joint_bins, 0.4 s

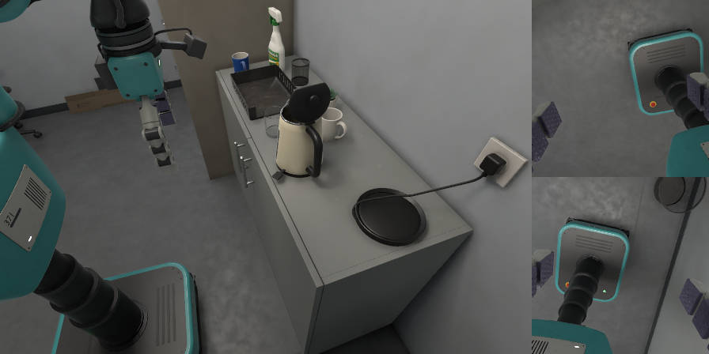R joints -9 14 129 0 90 9, 465 -112 365, 0 0 -100, 0 -100 0, 116. L joints 10 5 129 0 90 -10, 409 248 374, 0 0 -100, 0 -100 0, 116. Torso joints 338. Camera 546 -504 657, 13 68 -72, 97 -25 -6

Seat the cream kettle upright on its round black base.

128 127 128 128 128 128 255 128 128 129 128 128 128 255 99
